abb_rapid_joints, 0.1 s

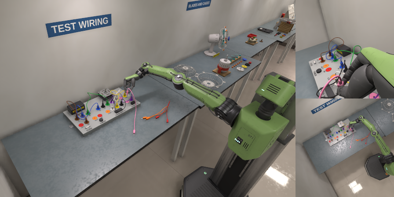R joints -31 93 20 70 146, 356 -746 144, 49 49 -72, 77 -63 10, 0, tips 16 35 124, 16 55 126, 6 45 63, -10 43 56. Torso joints 483. Base. Camera 955 219 957, -50 -62 -61, -81 58 9
MoveAbsJ [-30.9,93.2,20.2,70.5,146.4], vmax, fine, tool0;
g_MoveTo 0.4;
Set_thumb [16.5,34.7,123.8];
Set_index [16.2,55.2,125.5];
Set_middle [6.2,45.0,63.1];
Set_ring [-10.0,43.3,55.6];
Set_torso [482.7];
Set_base [0.0,0.0,0.0];

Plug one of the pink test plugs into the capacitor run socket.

MoveAbsJ [-36.4,92.0,21.5,63.2,150.9], vmax, fine, tool0;
g_MoveTo 0.0;
Set_thumb [20.7,60.8,112.7];
Set_index [21.4,28.9,112.1];
Set_middle [6.2,45.0,63.0];
Set_ring [-9.9,43.4,55.6];
